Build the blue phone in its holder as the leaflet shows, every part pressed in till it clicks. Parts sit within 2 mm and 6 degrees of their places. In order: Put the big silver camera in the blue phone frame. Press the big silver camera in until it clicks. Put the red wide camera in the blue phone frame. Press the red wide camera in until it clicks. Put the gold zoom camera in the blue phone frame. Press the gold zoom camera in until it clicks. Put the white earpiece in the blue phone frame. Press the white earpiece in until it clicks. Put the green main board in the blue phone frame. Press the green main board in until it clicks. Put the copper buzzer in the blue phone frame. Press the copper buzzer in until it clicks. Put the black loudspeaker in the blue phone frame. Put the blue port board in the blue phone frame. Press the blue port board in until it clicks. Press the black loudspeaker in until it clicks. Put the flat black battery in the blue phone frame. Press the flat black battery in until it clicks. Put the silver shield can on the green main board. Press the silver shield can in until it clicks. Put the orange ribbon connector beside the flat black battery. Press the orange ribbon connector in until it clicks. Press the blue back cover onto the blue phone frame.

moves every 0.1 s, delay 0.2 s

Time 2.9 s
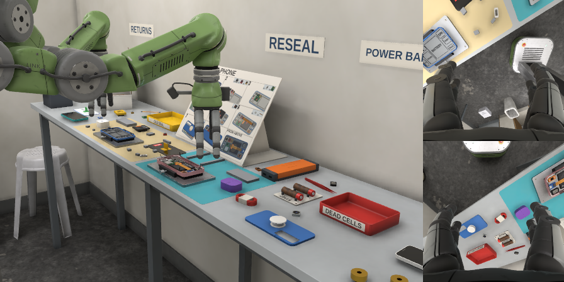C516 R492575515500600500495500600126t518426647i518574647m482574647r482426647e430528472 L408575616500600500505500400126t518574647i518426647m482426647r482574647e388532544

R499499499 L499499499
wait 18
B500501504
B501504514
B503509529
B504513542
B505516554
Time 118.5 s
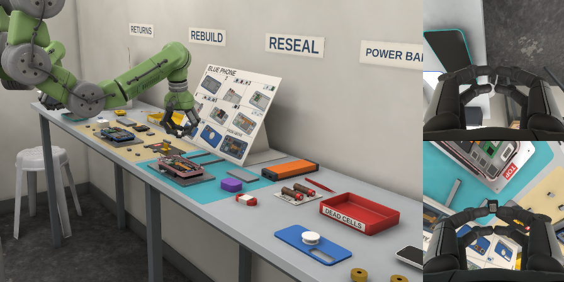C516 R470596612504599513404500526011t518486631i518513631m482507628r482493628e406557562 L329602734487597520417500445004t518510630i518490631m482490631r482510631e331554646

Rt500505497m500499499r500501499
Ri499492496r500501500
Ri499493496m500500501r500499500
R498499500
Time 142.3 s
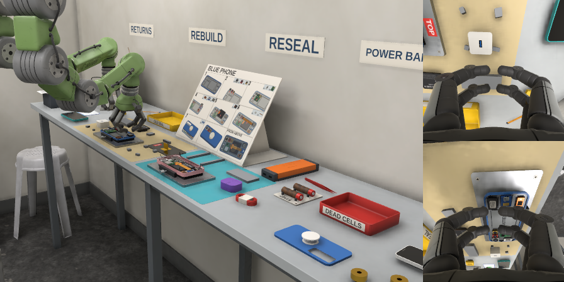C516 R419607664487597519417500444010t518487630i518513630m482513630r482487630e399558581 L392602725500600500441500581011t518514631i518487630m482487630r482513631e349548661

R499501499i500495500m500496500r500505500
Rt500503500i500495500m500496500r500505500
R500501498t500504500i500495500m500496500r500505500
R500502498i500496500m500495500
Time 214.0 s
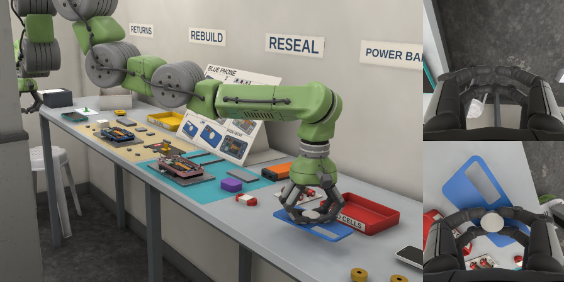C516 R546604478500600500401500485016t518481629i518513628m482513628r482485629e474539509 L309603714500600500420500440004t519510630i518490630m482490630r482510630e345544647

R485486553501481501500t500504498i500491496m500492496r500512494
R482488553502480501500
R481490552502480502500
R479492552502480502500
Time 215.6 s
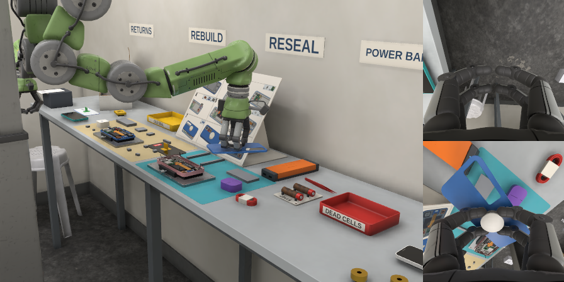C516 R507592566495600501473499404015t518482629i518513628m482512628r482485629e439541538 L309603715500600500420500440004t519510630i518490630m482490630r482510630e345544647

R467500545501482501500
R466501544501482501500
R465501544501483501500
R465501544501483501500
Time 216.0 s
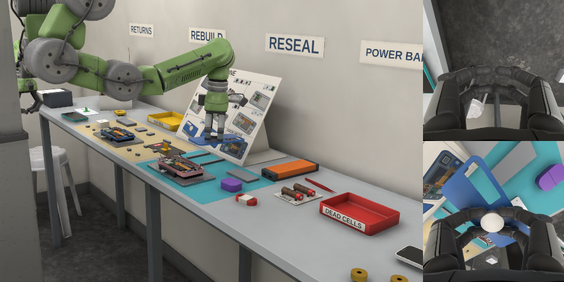C516 R494592586494600499500499400015t518482629i518513628m482512628r482485629e436541541 L309603715500600500420500440004t519510630i518490630m482490630r482510630e345544647

R465502543501483501500
R464502542501483500500
R463502542501483500500
R462502542501483500500
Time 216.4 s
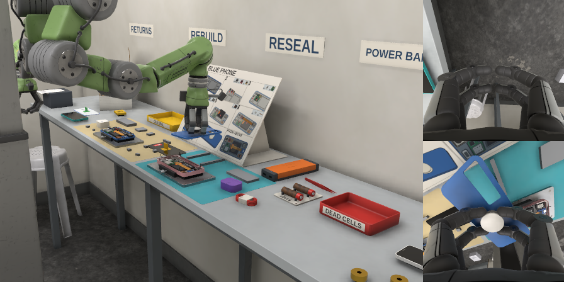C516 R479593605494600498526499403015t518482629i518513628m482512628r482485629e435541548 L309603715500600500420500440004t519510630i518490630m482490630r482510630e345544647

R461503541501482500500
R461503540501482500500i500492497
R461503540501482500500
R460504539502481500500
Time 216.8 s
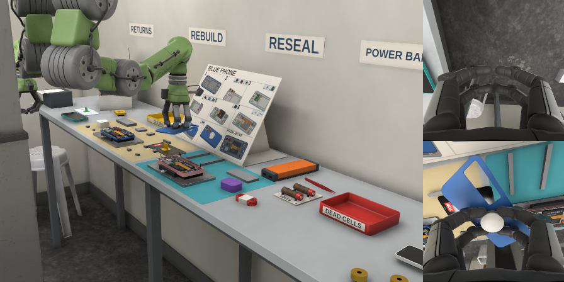C516 R460595626496600496553499415015t518482629i518513628m482512628r482485629e433541558 L309603715500600500420500440004t519510630i518490630m482490630r482510630e345544647

R459506538502480500500
R457507537502479500500
R457508536502478500500
R457509534502477500500
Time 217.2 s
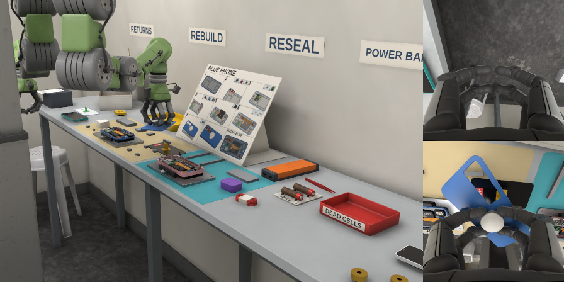C516 R445597641497600495573499431015t518482629i518513628m482512628r482485629e430540570 L309603715500600500420500440004t519510630i518490630m482490630r482510630e345544647

R457510533503476500500
R459511529503476500500
R463511525503477500500
R467511520503478500500
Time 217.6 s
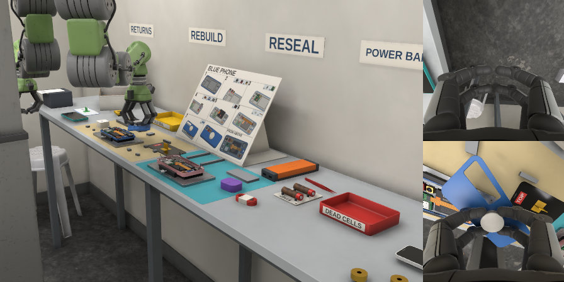C516 R426601656499600496592499460015t518482629i518513628m482512628r482485629e423538582 L309603715500600500420500440004t519510630i518490630m482490630r482510630e345544647

R471511517503480500500
R475509514502482500500
R480507511502485501500
R489504506502491501500
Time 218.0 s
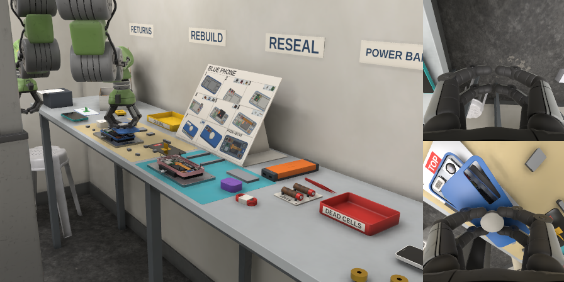C516 R413606664501600498600499491015t518482629i518513628m482512628r482485629e417536589 L309603715500600500420500440004t519510630i518490630m482490630r482510630e345544647

hold
hold
hold
hold
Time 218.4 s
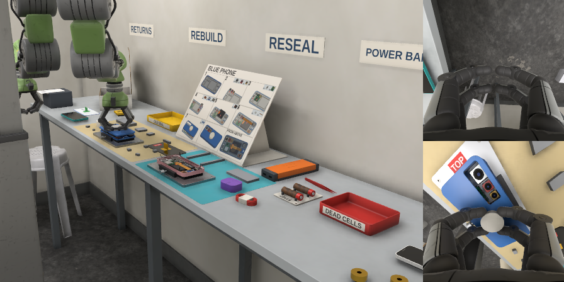C516 R409608667500600500600500502015t518482629i518513628m482512628r482485629e416536590 L309603715500600500420500440004t519510630i518490630m482490630r482510630e345544647

hold
hold
R501499498
hold
hold
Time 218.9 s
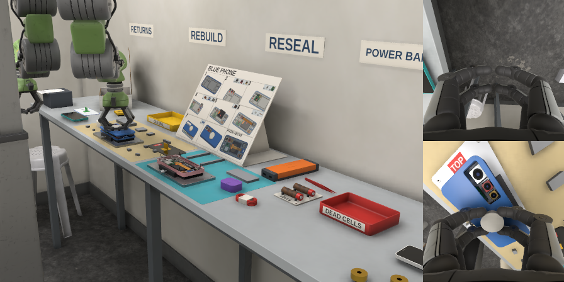C516 R409608667500600500600500502015t518482629i518513628m482512628r482485629e416536590 L309603715500600500420500440004t519510630i518490630m482490630r482510630e345544647

hold
hold
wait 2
R499503499500501500500
R499507499500502500500
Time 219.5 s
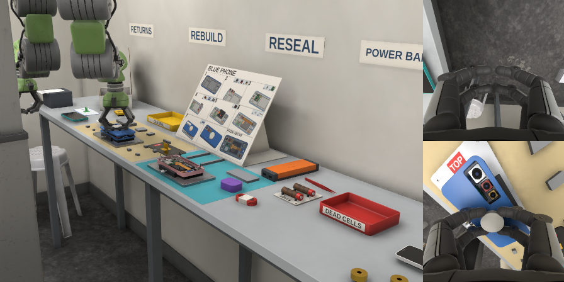C516 R409608667500600500600500502015t518482629i518513628m482512628r482485629e416536590 L309603715500600500420500440004t519510630i518490630m482490630r482510630e345544647

R499507498
R500505499
R500506498m500492495
R500509498
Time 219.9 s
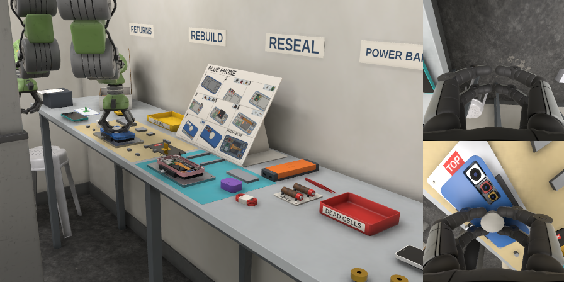C516 R409610667500600500600500500014t518483628i518513628m482512628r482485628e416537591 L309603714500600500420500440004t519510630i518490630m482490630r482510630e345544647

R500513498
R500517498i500491496r500511496
R501517497
Rt500506499i500487496m500488497r500513497
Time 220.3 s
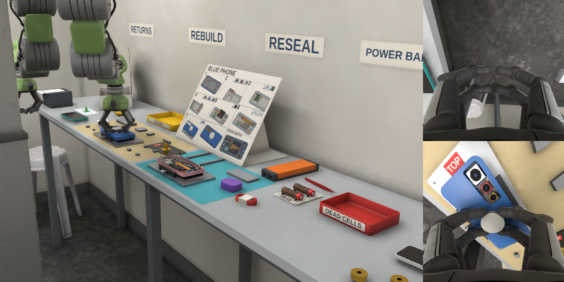C516 R409611667500600501600500500014t518483627i518513627m482513626r482486627e416537591 L309602714501600500420500440004t519510630i518490630m482490630r482510630e345544647

hold
R501516499
hold
R500516499
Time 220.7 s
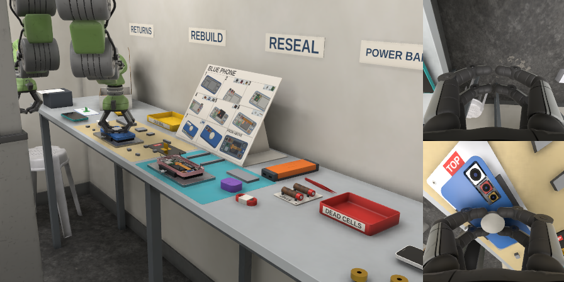C516 R409611667500600501600500500013t518484627i518513627m482512627r482486627e416537591 L309603714501600500420500440004t519510630i518490630m482490630r482510630e345544647

R500516498
R500515497
R500511497
R501506498
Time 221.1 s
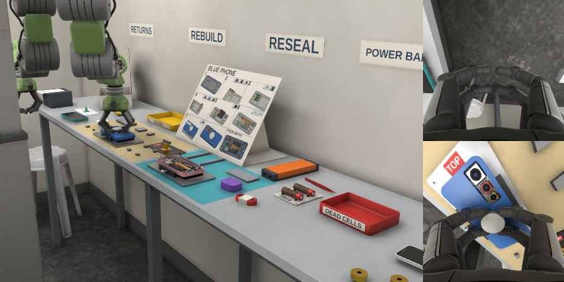C516 R409611667500600501600500500013t518484627i518513627m482512627r482486627e416537591 L309603714501600500420500440004t519510630i518490630m482490630r482510630e345544647

R501501498
R500498498
R500496498t500506497r500514494
R500495498
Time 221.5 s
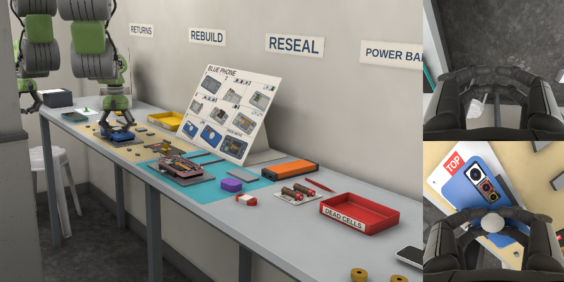C516 R409610667500600500600500500013t518484629i518513629m482512629r482486629e416537591 L309603715500600500420500440004t519510630i518490630m482490630r482510630e345544647

hold
Rt500505497i500489494m500490494r500513494
Rt500505498i500490495m500491495r500512495
Rt500504498i500491496m500492495r500511495
hold
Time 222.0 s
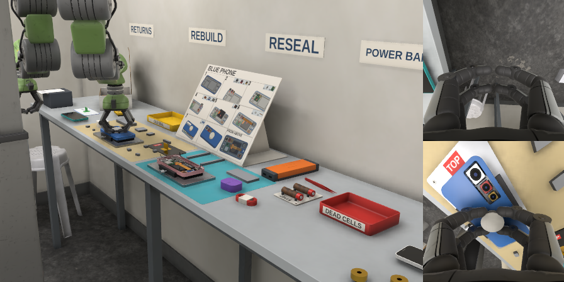C516 R409610667500600500600500500013t519483629i518513629m482512630r482486629e416537590 L309603715500600500420500440004t519510630i518490630m482490630r482510630e345544647

Rt500503498i500492496m500493496r500510496
Rt500503499i500494498m500495497r500507497 Lt500503500i500497500m500497500r500503500
R500498498t500501499i500498499m500498499r500503499 Lt500509500i500492500m500491500r500509500
R500500498t500500499i500500499m500500499r500500499 Lt500513500i500487500m500486500r500514500
Rt500499500i500501500m500501500r500499500 Lt500516500i500483500m500483500r500517500
Rt500498500i500501500m500502500r500498500 Lt500512500
Rt500498500i500502500m500502500r500498500 Li500492500
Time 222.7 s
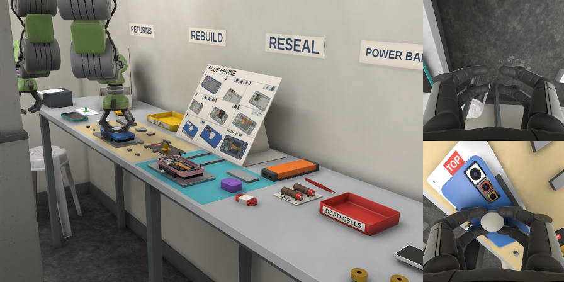C516 R409610667500600500600500500016t519482630i518514630m482513630r482485630e416537590 L309603715500600500420500440025t518521630i518480630m482480630r482520631e345544646

Rt500494500i500507500m500508500r500494500 Lm500497500r500503500
Rt500488500i500515500m500516500r500487500
Rt500485502i500519500m500520500r500483500
Ri500513501m500512501r500487501
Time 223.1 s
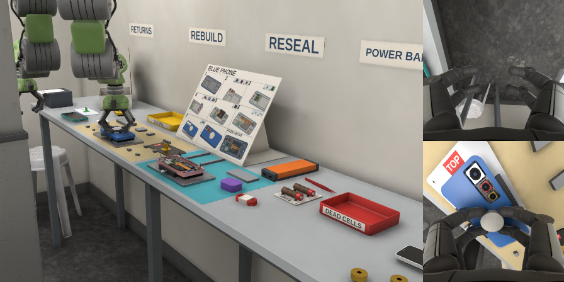C516 R409610667500600500600500500024t519478629i518518629m482518629r482481630e416537590 L309603715500600500420500440045t519531630i518470630m482470630r482530631e345544647

R499499499t500492503m500506501r500492501
R499494499t500497501i500500501m500500501r500499501
R500487498t500500501
R500481499t500502502i500500502m500500502r500501502
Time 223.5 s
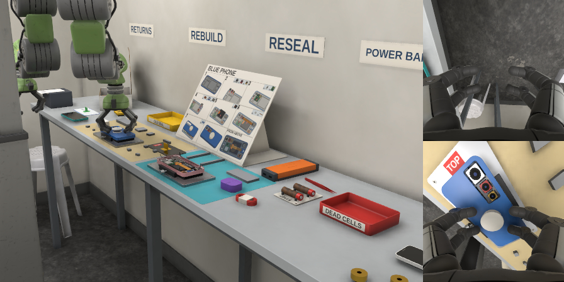C516 R409610667500600500600500500052t519465631i518533630m482532630r482467630e416536590 L309603715500600500420500440045t519531630i518470630m482470630r482530631e345544647

R500477498t500500506i500503506m500504506r500497506
R500471498t500497506i500506507m500506507r500495507
R500467499t500498503
R500471499t500499501i500502503m500502503
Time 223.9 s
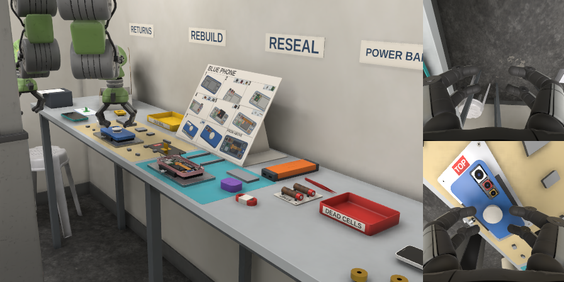C516 R409601667500600500600500500054t519465636i518535635m482535635r482465635e416534590 L309603715500600500420500440045t519531630i518470630m482470630r482530631e345544647

R499479499r500499501
R500489499
R500496498t500499501
R500499498
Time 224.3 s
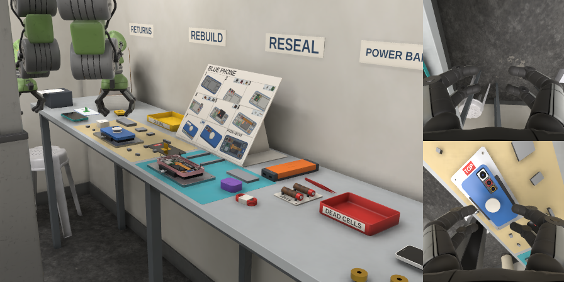C516 R409591667500600500600500500059t519463638i518538639m482538639r482462638e416530590 L309603715500600500420500440045t519531630i518470630m482470630r482530631e345544647

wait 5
L500499498
hold
L500498498
hold
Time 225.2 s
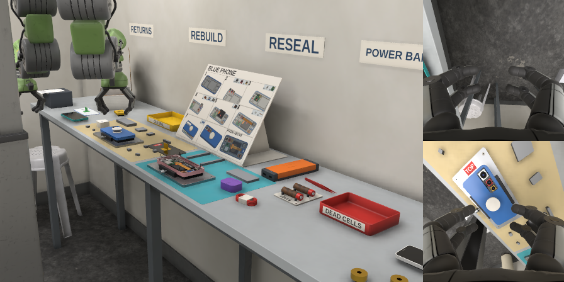C516 R409590667500600500600500500060t519462639i518538639m482538639r482462638e416529590 L309603714500600500420500440045t519531630i518470630m482470630r482530631e345544646

L500499498
hold
hold
hold
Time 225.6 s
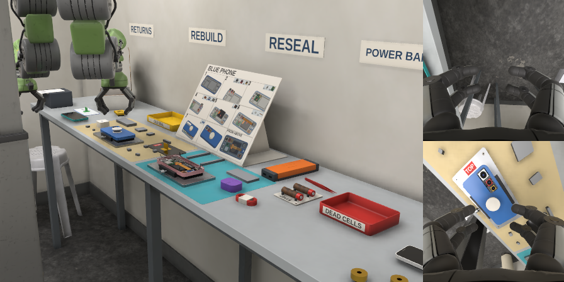C516 R409590667500600500600500500060t519462639i518538639m482538639r482462638e416529590 L309603714500600500420500440045t519531630i518470630m482470630r482530631e345544646

hold
hold
hold
hold
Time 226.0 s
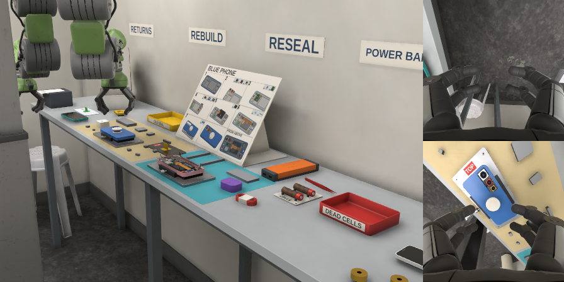C516 R409590667500600500600500500060t519462639i518538639m482538639r482462638e416529590 L309603714500600500420500440045t519531630i518470630m482470630r482530631e345544646

hold
hold
hold
hold
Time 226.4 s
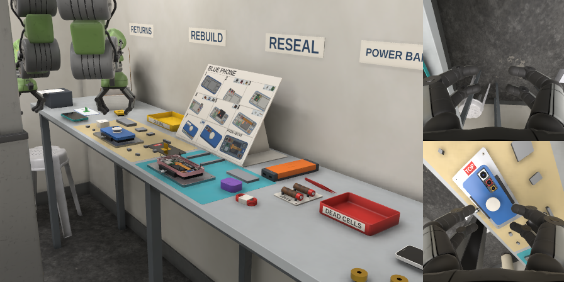C516 R409590667500600500600500500060t519462639i518538639m482538639r482462638e416529590 L309603714500600500420500440045t519531630i518470630m482470630r482530631e345544646

done
